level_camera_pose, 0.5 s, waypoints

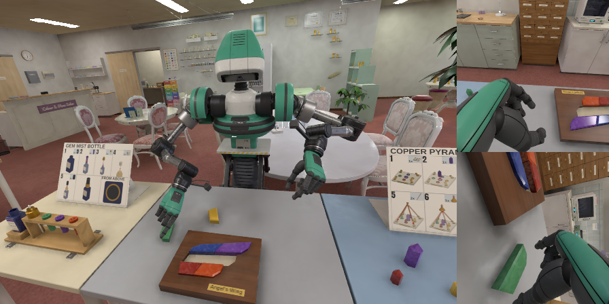R -271 532 613, -56 83 -4, 8 0 -100, 66, tips 15 -8 124, 14 102 125, 6 44 74, -10 40 66, -22 40 59. L 173 366 541, -60 80 -8, -13 0 99, 23, tips 15 -21 124, 15 -73 125, 7 -44 74, -10 -40 66, -21 -39 60. Base. Camera 579, -3 38 92, 100 7 0
R432633403444583496508500400066t500500500i500500500m500500500r500500500l500500500 L543591385440580492487500599023t500500500i500500500m500500500r500500500l500500500 B500500500

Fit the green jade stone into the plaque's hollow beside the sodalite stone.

R432635403444583497507501400065i500499500r500500499l501500500
